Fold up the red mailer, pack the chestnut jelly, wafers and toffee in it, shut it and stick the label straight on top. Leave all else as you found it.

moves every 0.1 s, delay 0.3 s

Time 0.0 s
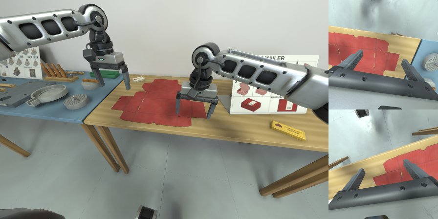C541 R528578330500600500403500524110e584531285 L449558352500600500403500524110e400514299

hold
R500498500 L500498500
R500491500e500491500 L500491500e500491500
R500483500e500483500 L500483500e500482500
R500477500e500478500 L500477500e500478500
R500474500e500476500 L500474500e501478500
R500476500e500478500 L500476500e501479500
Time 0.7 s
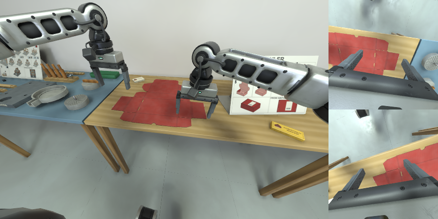C541 R528577330500600500403500524110e584532284 L449558352500600500403500524110e400515299

R500480500e500481500 L500480500e500481500
R500482500e500481500 L500482500e500481500
R500481500e500481500 L500482500e500481500
R500482500e500481500 L500482500e500481500
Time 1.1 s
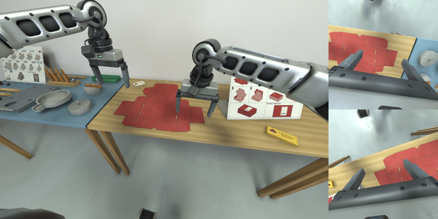C541 R528576330500600500403500524110e583531285 L449556352500600500403500524110e400514299

R500485500e500483500 L500485500e499482500
R500491500e501488500 L500491500e499487500
hold
hold
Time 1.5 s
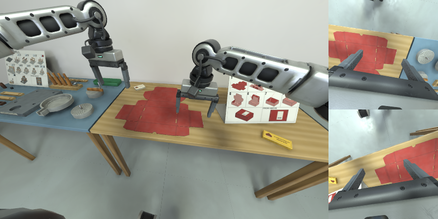C541 R528577330500600500403500524110e583530285 L449557352500600500403500524110e400514299

hold
L500499500
hold
B500500503
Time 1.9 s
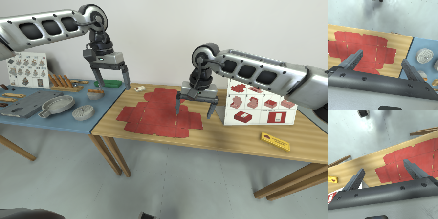C541 R528578330500600500403500524110e584531285 L449558352500600500403500524110e400514299

B500500511
B500500522
R499500500 L499500500 B500500534
B500500544
R499500500 L499500500 B500500553
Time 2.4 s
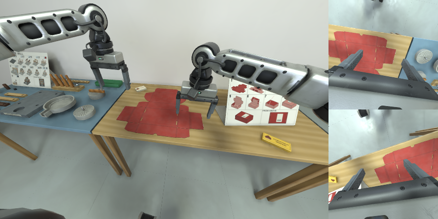C541 R528577330500600500403500524110e583531285 L449558352500600500403500524110e400514299

L499500499 B500500561
B500500567
B500500572
B500500576
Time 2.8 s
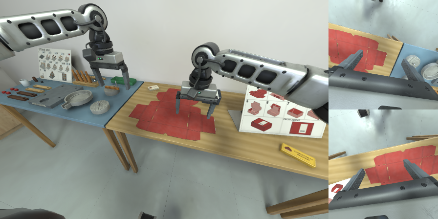C541 R528578330500600500403500524110e582531287 L448558352500600500403500524110e398514297

R499500500 L499500500 B500500578
B500500577
B500500576
B500500573
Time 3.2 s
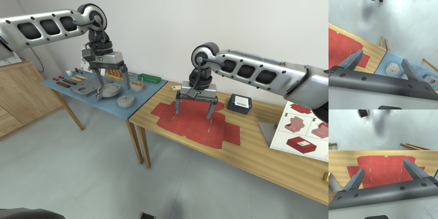C541 R528578330500600500403500524110e583531285 L448558351500600500403500524110e400514299

B500500568
B500500562
R501499500 L501500500 B500500554
B500500545
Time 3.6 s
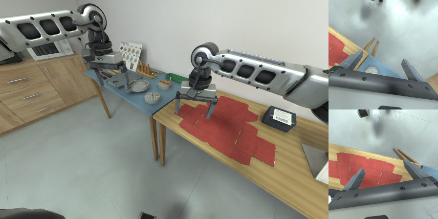C541 R528578330500600500403500524110e583531285 L448558351500600500403500524110e400514299

R501500500 B500500535
L501499500 B500500525
R501500500 B500500514
R502500500 L502500501 B503500504
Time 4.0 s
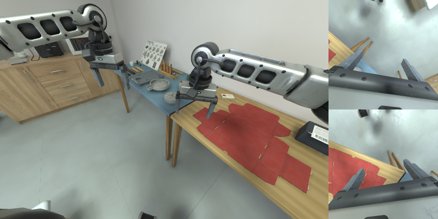C541 R528577330500600500403500524110e583531286 L448558351500600500403500524110e399514298

B511500500
B525500499
B538500500
L500501502 B549500500
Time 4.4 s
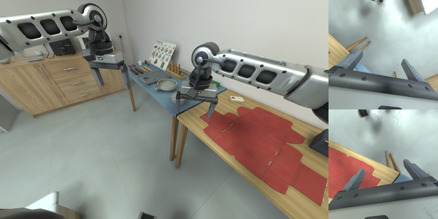C541 R528577330500600500403500524110e584531285 L449558352500600500403500524110e400514300

B556500501
B561500500
B561500500
B558500500
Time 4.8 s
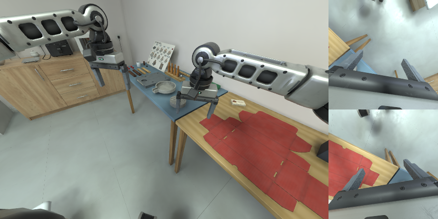C541 R528577330500600500403500524110e584531285 L449558352500600500403500524110e400514300

B552500500
B543500500
B531500500
B518500500
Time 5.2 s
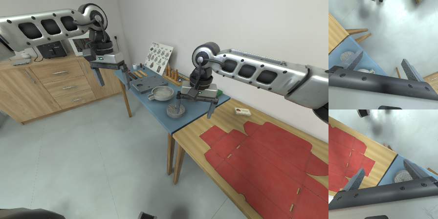C541 R528578330500600500403500524110e584531284 L449558352500600500403500524110e400514299

R499499498 B505500498
B499500492
B499500481
L501500501 B500500468
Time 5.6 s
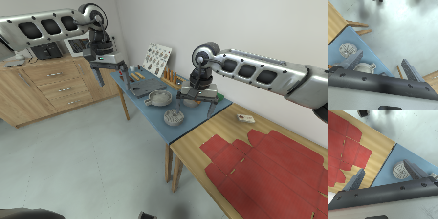C541 R528578330500600500403500524110e583531284 L449558351500600500403500524110e400514299

R502501501 B500500457
L502500500 B501500447
B501500439
B500500433
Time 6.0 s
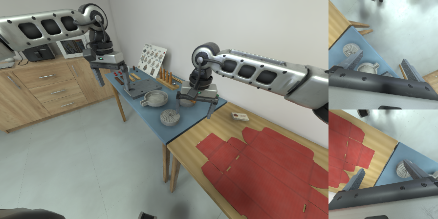C541 R528578330500600500403500524110e585531283 L449558352500600500403500524110e402514301

B500500428
R501499499 B500500425
B500500423
B500500424
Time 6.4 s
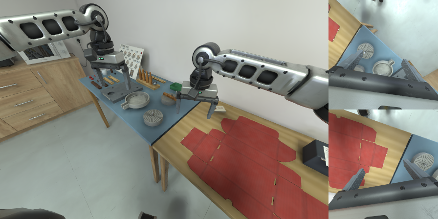C541 R528578330500600500403500524110e584531284 L449558352500600500403500524110e401514299

B500500426
R499500500 B500500430
B500500436
B500500444
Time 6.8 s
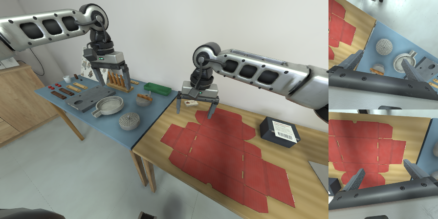C541 R529577330500600500403500524110e584531284 L449558352500600500403500524110e400514300

B500500453
B500500463
R499500500 L499500500 B500500474
B500500486
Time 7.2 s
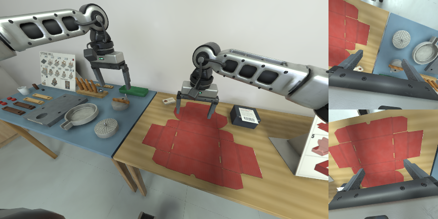C541 R528577330500600500403500524110e585531283 L449558352500600500403500524110e402514301

R498500500 L498500499
hold
hold
hold
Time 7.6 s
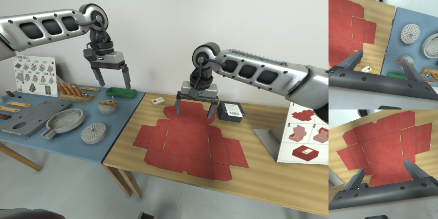C541 R528577330500600500403500524110e584531284 L449558352500600500403500524110e400514300

hold
L501501500
L504502499499498498500
L510504498499496495500
L515505498498494493500
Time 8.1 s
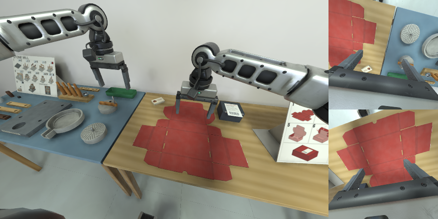C541 R528578330500600500403500524110e584531285 L449558351500600500403500524110e400514299

L521506496496492490500
L526507495495489488500e502501502
L531508494493486486500e502501502
L536506493491483484500e502505503
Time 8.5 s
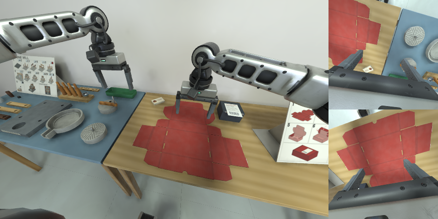C541 R528577330500600500403500524110e584531285 L453559351506600498402507519110e400515300

L540505493489480482500e501507503
L542502492485477481500e501507503
L544498492481474480500e501508503
L546495494477471479500e501510503
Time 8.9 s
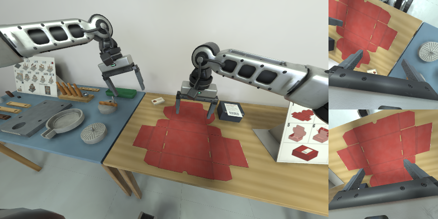C541 R528577330500600500403500524110e584531285 L468562348531595491405531492110e401517301

L546492498473469478500e502510504
L544488502468467478500e502510504
L540486507463465479500e501511503
L536485513458463479500e501513503
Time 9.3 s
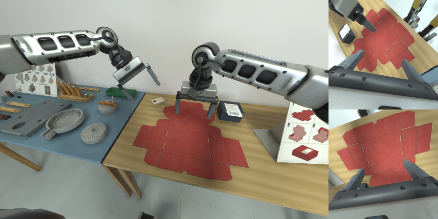C541 R528577330500600500403500524110e584531285 L485562345559579484425546452110e402520303

L530487520454463480500e502512503
L523490527450463480500
L516497534446462480500
L509509538442460480500
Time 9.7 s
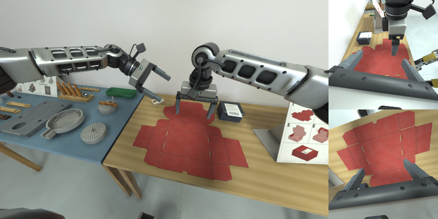C541 R528578330500600500403500524110e584531285 L505556349590543490484512402110e404526305

L502526540440460482500
L497545536440460484500
L494560529441461487500
L494566519442462488500
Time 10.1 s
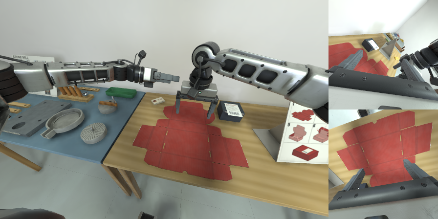C541 R528577330500600500403500524110e584530285 L511557364596520521529433432110e405532306

L495557511444462487500
L496542505447462485500
L495528501453463485500
L491519499459465487500
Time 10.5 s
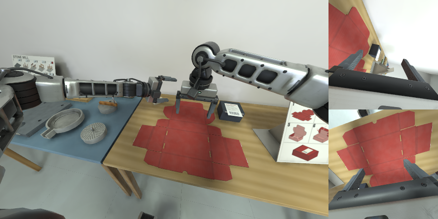C541 R528577330500600500403500524110e584530285 L509578374582532547528405516110e409537309

L485516498464465490500
L481514495468465493500e504500502
L479513491472467496500
L478509489476469497500
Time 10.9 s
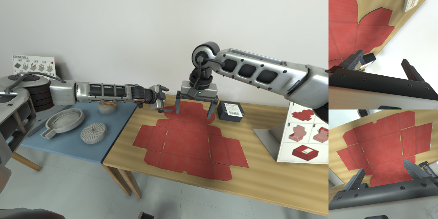C541 R528577330500600500403500524110e583530285 L506593375559558556474448581110e413541311

L478509486478471498500
L479507485481472499500
L481506484483475500500
L483504483485477501500e501503500
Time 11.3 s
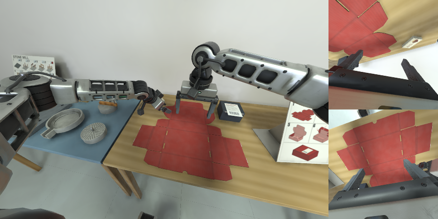C541 R528577330500600500403500524110e583530285 L498598372539576552437481575110e414540311

L485502484487480502500
L487501485490483502500
L489500487492485502500
L490500490493488502500
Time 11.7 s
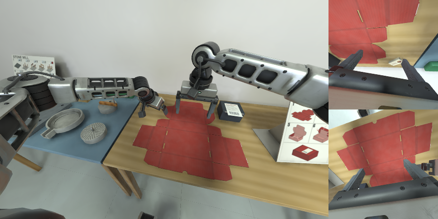C541 R528577330500600500403500524110e584531285 L489601365521588542412498548110e413541311

L493500492495491501500
L495500494496494501500
L497500496498497501500
hold
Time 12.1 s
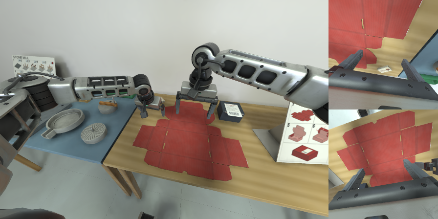C541 R528578330500600500403500524110e584531285 L484601359509594532403500525110e414541311

L500500500500499500500
hold
hold
hold
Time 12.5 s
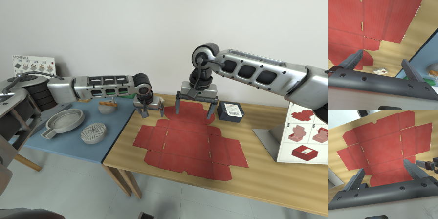C541 R528578330500600500403500524110e584531285 L483601357506595530402500521110e414540311

R498500499500500501500
R495501498499502503500
R491501497498504506500
R487501496497506510500e503501499
R482500495496509514500e506501497 Le501504500
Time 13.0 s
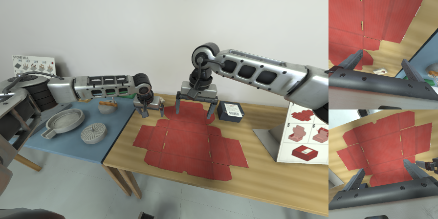C541 R528578330499600500403499524110e584531285 L483601357506595530402500520110e414540311

R477498493495511517500e507504497
R473495492493514519500e508505496 Le500500500
R470490492490517522500e510505496
R468486493487519525500e511506495
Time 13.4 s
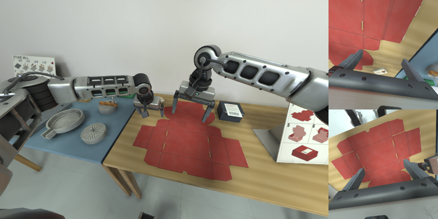C541 R522578328485599497407487534110e585532284 L483601357506595530402500520110e414541311

R468479495485522527500e513506493
R469472498481525529500e514508492
R472464503477527531500e512508493
R477458509473529532500e515509490
